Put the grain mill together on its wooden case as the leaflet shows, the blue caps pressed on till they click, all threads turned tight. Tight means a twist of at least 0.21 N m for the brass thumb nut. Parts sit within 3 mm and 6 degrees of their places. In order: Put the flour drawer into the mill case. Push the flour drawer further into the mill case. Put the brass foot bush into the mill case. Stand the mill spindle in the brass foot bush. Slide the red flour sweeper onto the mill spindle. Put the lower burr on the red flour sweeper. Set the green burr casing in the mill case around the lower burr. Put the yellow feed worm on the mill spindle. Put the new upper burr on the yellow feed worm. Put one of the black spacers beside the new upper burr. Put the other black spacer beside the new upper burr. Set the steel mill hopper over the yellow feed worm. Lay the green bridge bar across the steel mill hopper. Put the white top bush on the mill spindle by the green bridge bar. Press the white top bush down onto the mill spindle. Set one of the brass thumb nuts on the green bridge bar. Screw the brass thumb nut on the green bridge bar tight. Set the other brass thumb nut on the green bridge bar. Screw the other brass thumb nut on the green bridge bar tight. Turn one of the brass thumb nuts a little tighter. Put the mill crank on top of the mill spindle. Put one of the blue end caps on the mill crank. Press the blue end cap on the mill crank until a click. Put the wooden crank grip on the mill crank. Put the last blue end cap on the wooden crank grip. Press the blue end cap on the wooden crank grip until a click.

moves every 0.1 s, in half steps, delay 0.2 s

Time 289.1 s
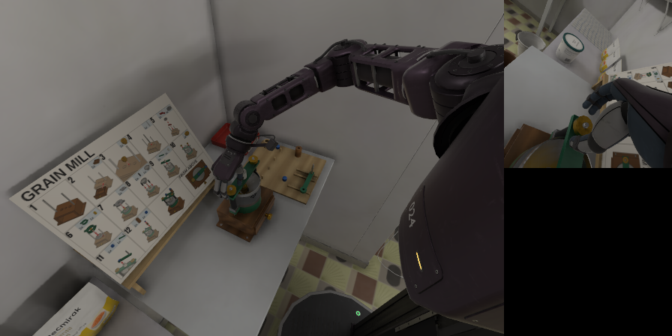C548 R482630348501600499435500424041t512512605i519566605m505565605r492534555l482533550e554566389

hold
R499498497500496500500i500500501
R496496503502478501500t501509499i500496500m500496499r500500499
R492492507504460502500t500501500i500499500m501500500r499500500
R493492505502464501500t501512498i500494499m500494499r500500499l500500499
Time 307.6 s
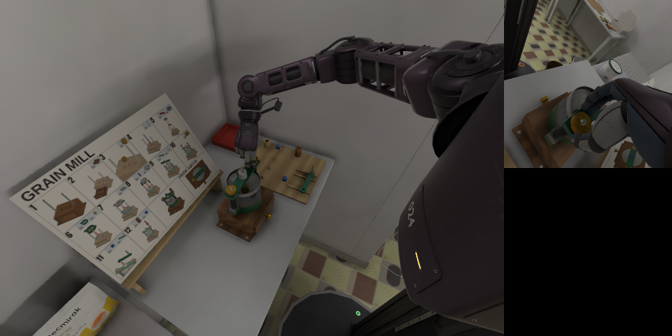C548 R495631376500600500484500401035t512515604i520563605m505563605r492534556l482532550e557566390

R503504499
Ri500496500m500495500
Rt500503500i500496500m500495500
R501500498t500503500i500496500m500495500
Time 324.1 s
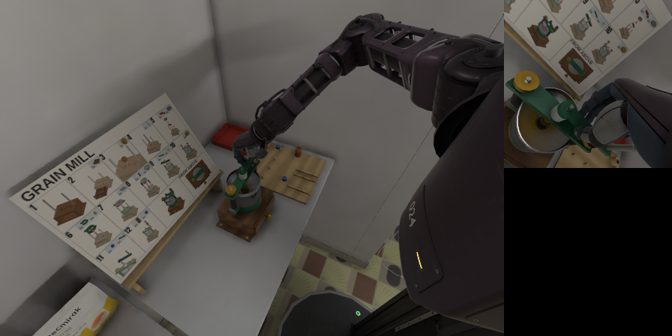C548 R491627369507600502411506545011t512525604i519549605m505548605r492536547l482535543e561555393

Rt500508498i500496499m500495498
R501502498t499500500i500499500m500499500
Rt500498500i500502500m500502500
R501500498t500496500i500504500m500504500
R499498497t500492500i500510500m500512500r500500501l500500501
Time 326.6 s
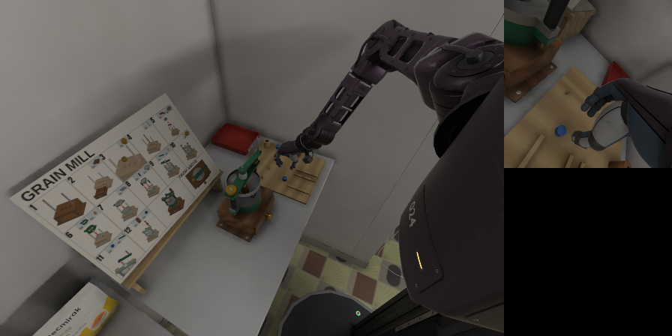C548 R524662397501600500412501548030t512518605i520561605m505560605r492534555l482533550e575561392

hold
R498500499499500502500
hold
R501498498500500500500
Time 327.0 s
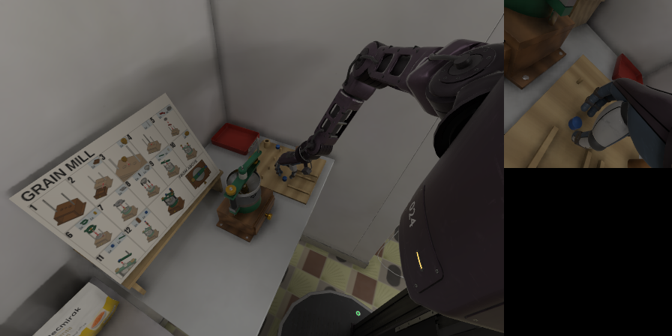C548 R525674397501600500412501548030t512518605i520561605m505560605r492534555l482533550e571569390

R498504499
R494514499
R492522498
R495522497
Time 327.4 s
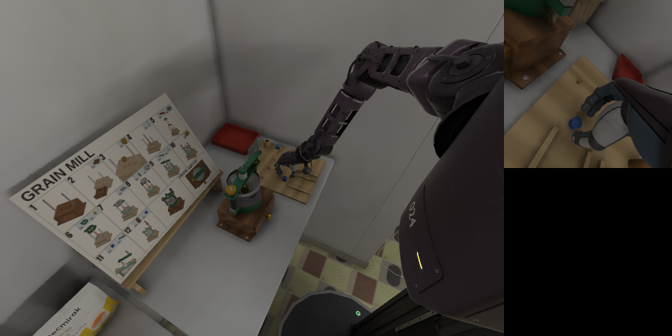C548 R525674397500600500412500548030t512518605i520561605m505560605r492534555l482533550e572569390

R498514499
R501506498
hold
hold
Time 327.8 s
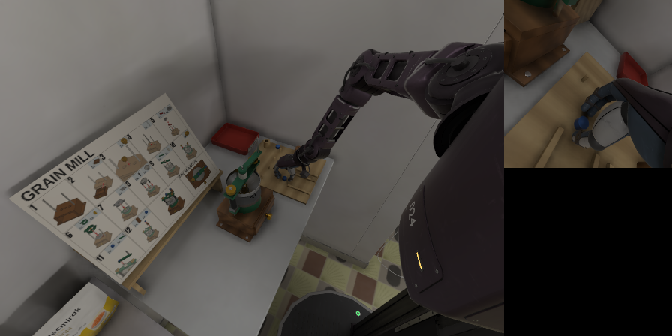C548 R524679397501600500412501548030t512518605i520561605m505560605r492534555l482533550e570573388

hold
hold
hold
R496498498
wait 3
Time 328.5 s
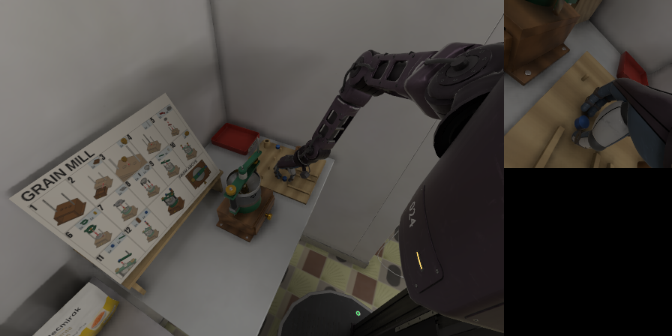C548 R524679397500600500412500548030t512518605i520561605m505560605r492534555l482533550e570573388

Rt500505500i500496500m500495500
hold
Rt500505500i500495500m500495500
Rt500505500i500495500m500495500
Ri500495500m500495500
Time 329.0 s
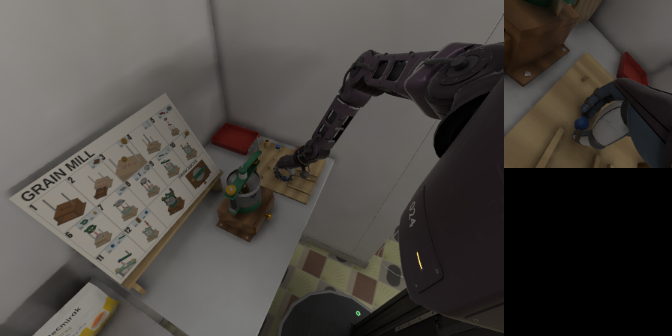C548 R523679397500600500412500548023t512521605i520558605m505557605r492534555l482533550e569573388

Rt500504500i500495500m500495500
Ri500495500m500497500
Rt500500499i500495500m500501500
Rt500502500i500498500m500499500
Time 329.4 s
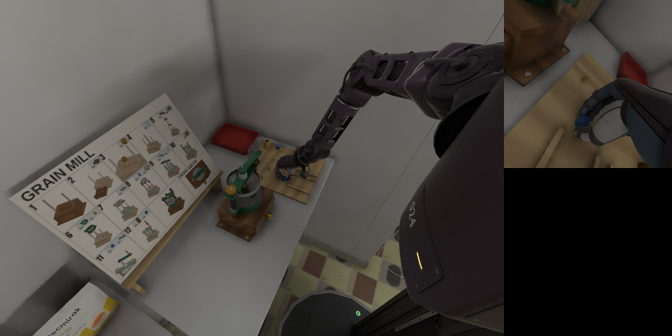C548 R523679397500600500412500548015t512525605i520553605m505553605r492534555l482533550e569573388

Rt501507498i500499499m500496498
Rt501513497i499497498m500494498r500500498l500500498
Rt501511497
R498490499r500500497l501500498
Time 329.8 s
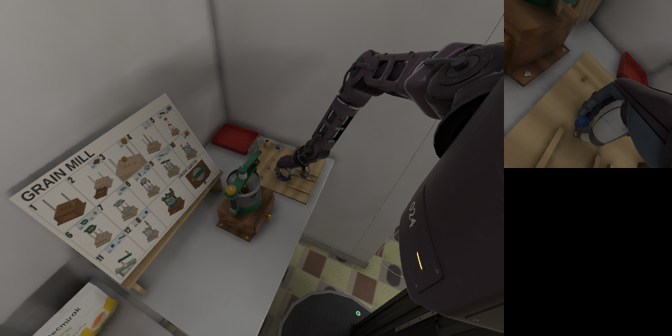C548 R523679397500600500412500548013t512525605i520550606m506552606r492534555l482533550e569573388

R499470497i499496499m499495498l501500498
R499438497r500500498
R498408495r500500498l500500498
R494384490502498501500t501510497i499495498m500494498r500500498l500500498
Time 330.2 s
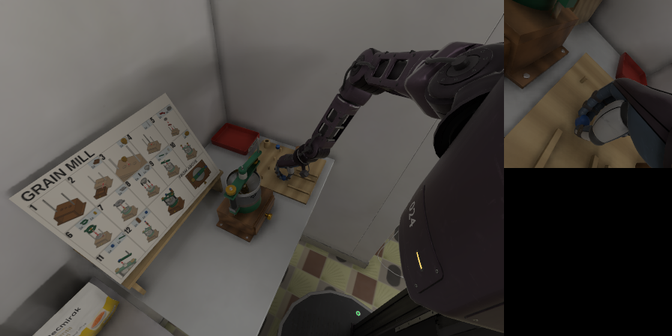C548 R523677397500600500412500548011t513527604i520551605m506551605r492534552l483533548e570571389

R489368483501496498500t501511497i499494498r500500498
R486362476t501512496r500500498l500500498
R482362467499496497500m500494497r500501498l500501498
R476364461
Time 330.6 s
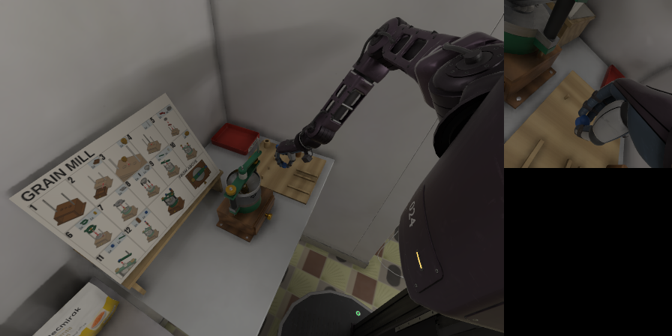C548 R522656395501600501412500547011t513527604i520550605m505551605r492533550l482533545e580556393

R469366458496498498500
R460370453491500500500
R450380445486504501500r499501499l500501499
R435402435485506503500
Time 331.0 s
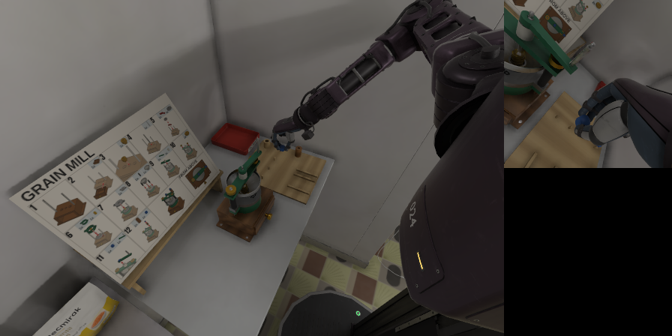C548 R518629389502600500411501546011t513527604i520550605m505551605r492534548l482534543e592547391

R415430422489506503500
R401472418496504503500e383518522
R396514420509500500500e354524513
R410540435516498500500e360526501
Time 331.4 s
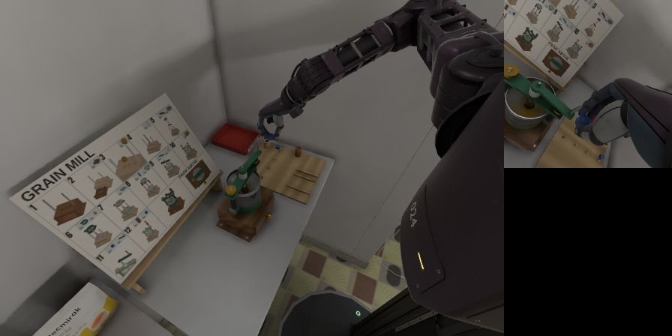C548 R506609376500600492413504548010t513527604i520550605m505551605r491535547l482535543e588546392

R441554454513498501500e399528493
R473540478
R493520492504500502500
hold
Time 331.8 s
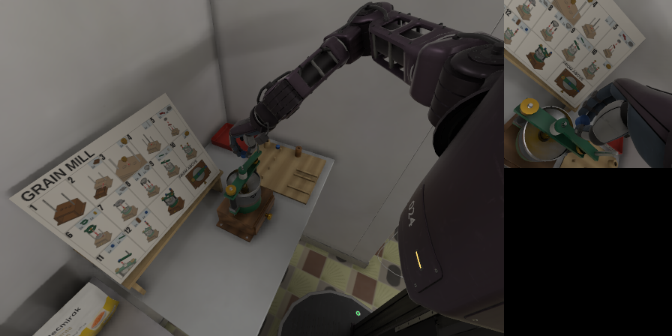C548 R489614364500600499412501548010t513527604i520550605m505551605r491535547l482535543e562551393

R501500498
R499500497
hold
hold
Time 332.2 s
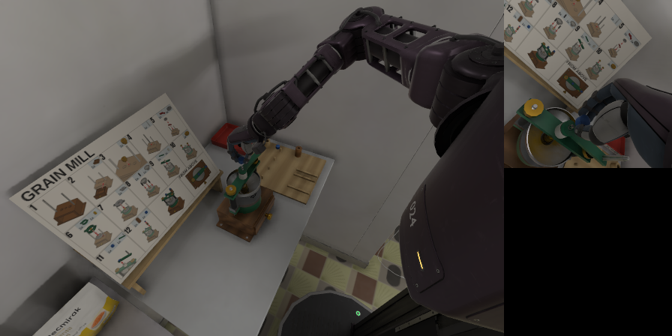C548 R488617363500600500412500548010t513527604i520550605m505551605r491535547l482535543e559552393

hold
hold
Rt500511497r500501499
R501500498
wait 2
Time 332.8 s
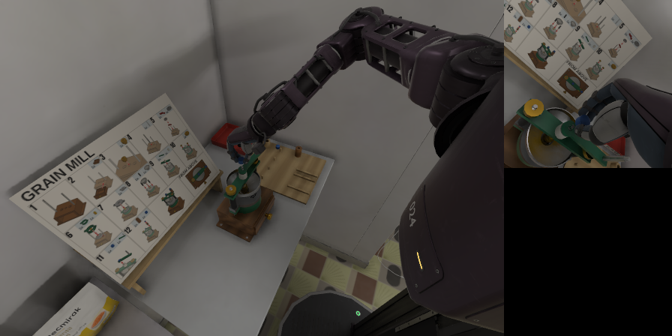C548 R488617363500600500412500548011t513527604i520550605m505551605r491536547l482535543e559552393

R502506496
R503512495498500499500
R501520494
R500522496
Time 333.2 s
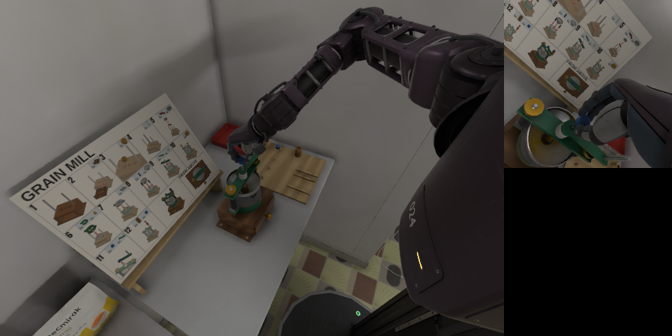C548 R488618363500600500412500548011t512527604i520550605m505551605r491536547l482535542e559552393

R499520497
R501514498
hold
hold
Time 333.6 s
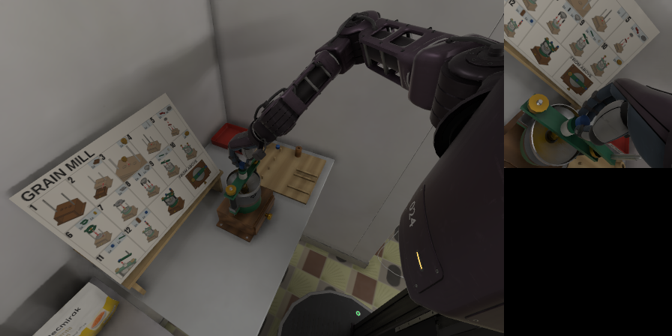C548 R488622363500600499412500548011t512527604i520550605m505551605r491536547l482535542e559554392

hold
R499500497
hold
hold
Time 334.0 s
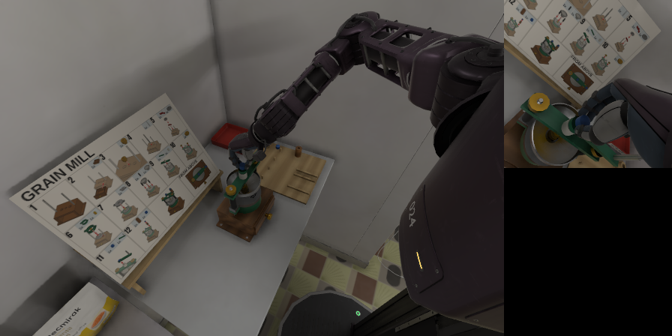C548 R489623363500600499412500548011t512527604i520550605m505551605r491536547l482535542e558554392

R501502498
R501506498
hold
hold
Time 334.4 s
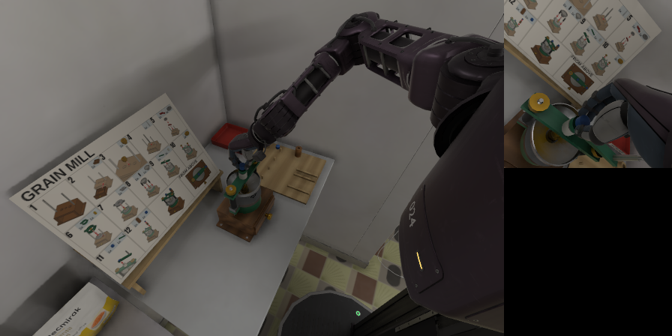C548 R488623363500600499412500548011t512527604i520550605m505551605r491536547l482535542e558555392

hold
R499502497t500506498i500497499m500497499
Rt500501500i500499500m500499500
Rt500498500i500502500m500502500
R501500498t500496500i500505500m500505500
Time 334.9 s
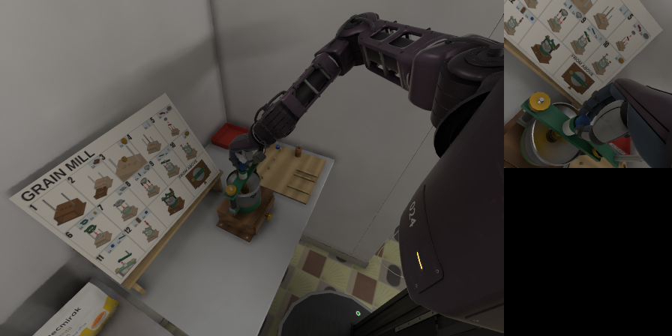C548 R488624363500600499412500548011t512527604i520550605m505551605r491536547l482535542e558555392

R501498498t500495500i500507500m500507500r500500501l500500501
R501494498i500506500r500498505l500498504
R499482497503498504500m500503500r500499504l500499504
R497472496504496509500t501499500r500498504
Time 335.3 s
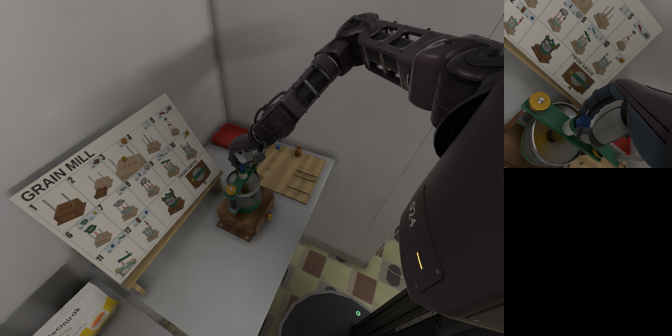C548 R488624363500600499412501548019t512523605i520554605m506555605r491536547l482535543e558555392

R494474494507492520500r500499504l501499502
R490480492511490529500r500499504l501499503
R490488492514488533500r500501503
R490490492515488535500r500500501
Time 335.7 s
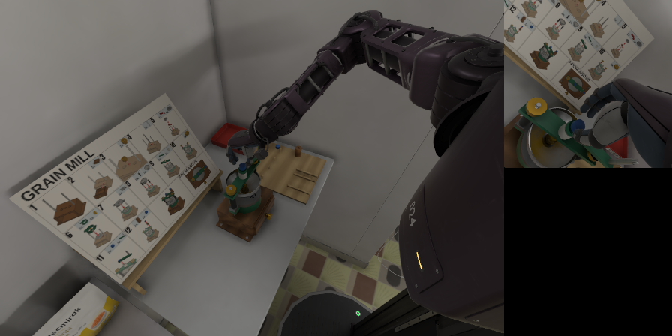C548 R488620363496600501412496547024t512521605i520558605m506558605r492534552l482534546e560554393

R490490492515486535500r500500501l500500501
R490490492513486535500
R490492492511488529500
R493496496508492523500
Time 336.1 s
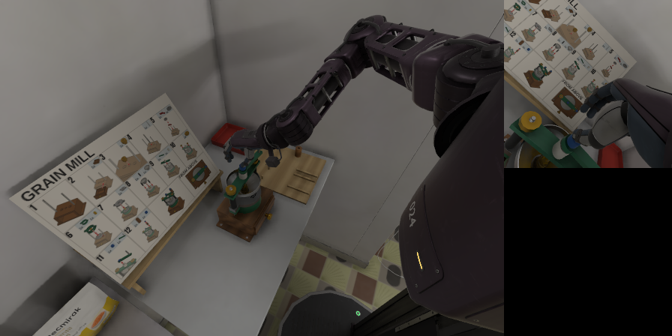C548 R485617362471595509412469536024t513521605i520558605m506558605r492534555l482533549e564557393

R496498495
R497498496502498505500
hold
hold
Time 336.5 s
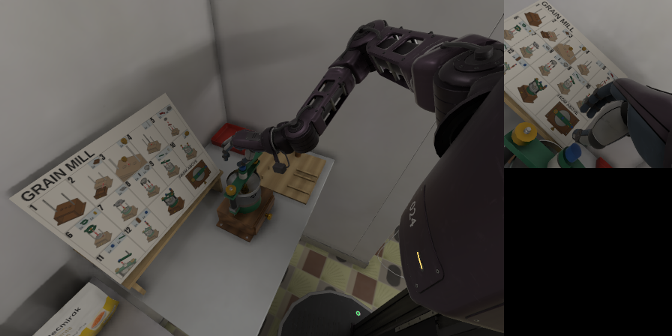C548 R483616361455589512416454529024t513521605i520558605m506558605r492533556l482532550e566559392

hold
Rt503502500i500504501
Rt523512498i501516501m500511503r500500504l500500501
Rt539529488i502538494m500533502r499508529l500500512
Rt540543474i502554479m499558490r495543545l494519534
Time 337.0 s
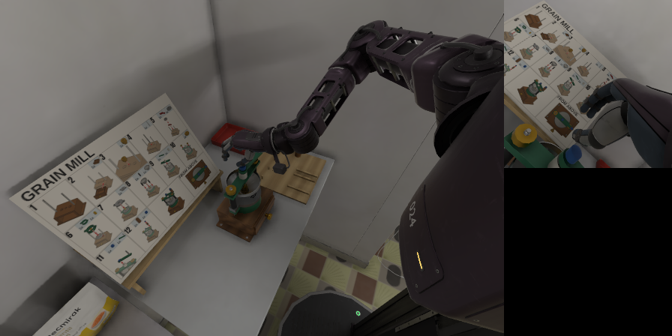C548 R483616361455588512416453529025t513521605i520558605m506558605r492533556l482532550e566559392

Rt519550464i501543478m498555480r494580526l485554531
Rt497542467i500522485m498538478r495580498l484565512
Rt489525480i500508493r497549481l488552489
Ri500505495l497521488
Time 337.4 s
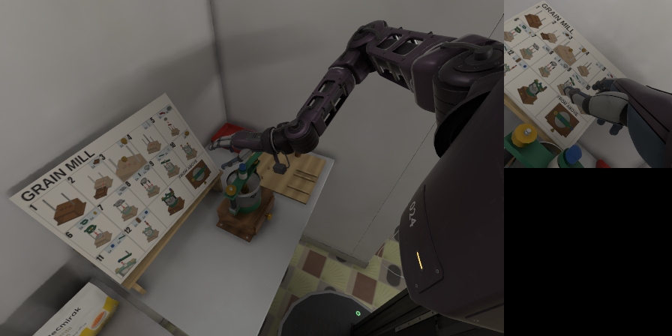C548 R483616361455588512416453529038t560561582i522611591m505613600r488572602l477550584e566559392

Rt494504498m500501498r500504495l501507494
R501514498r500502498l501504496
R500540500t498501501l500503497e488510498
R500566500
